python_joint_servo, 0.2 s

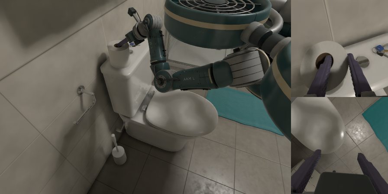R joints 88 21 -65 103 94 -115 82, 305 -66 885, 0 0 -100, 0 -100 0, 80. L joints 44 33 -4 96 10 -90 -154, 505 404 896, 70 38 -61, 48 -88 0, 34. Torso joints 397. Camera -199 565 1277, 63 -25 -74, -38 -93 -1
right.servo_j([1.537, 0.359, -1.127, 1.790, 1.636, -1.999, 1.438])
right.gripper.move(0.080)
left.servo_j([0.763, 0.582, -0.075, 1.673, 0.181, -1.574, -2.689])
left.gripper.move(0.034)
torso.move(0.397)

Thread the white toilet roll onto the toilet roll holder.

right.servo_j([1.537, 0.359, -1.127, 1.788, 1.636, -1.999, 1.437])
left.servo_j([0.827, 0.594, -0.095, 1.712, 0.199, -1.662, -2.685])
left.gripper.move(0.028)
